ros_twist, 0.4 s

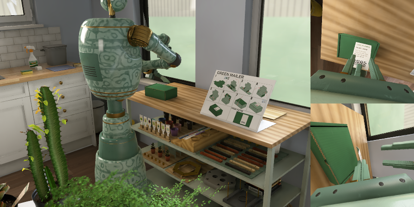R 460 13 173, 87 -4 -50, 50 -2 87, 0. L 519 11 226, 0 0 -100, -4 -100 0, 40. Base. Camera -1194 -1477 677, 69 65 -31, 67 -74 -4

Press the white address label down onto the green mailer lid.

right_twist: {linear: {x: 0.000, y: 0.008, z: -0.096}, angular: {x: -0.02, y: 0.00, z: -0.02}}
right_gripper: {position: 0.000}
left_twist: {linear: {x: 0.009, y: -0.001, z: -0.104}, angular: {x: 0.00, y: 0.00, z: 0.00}}
left_gripper: {position: 0.040}
cmd_vel: {linear: {x: 0.000, y: 0.000}, angular: {z: 0.000}}
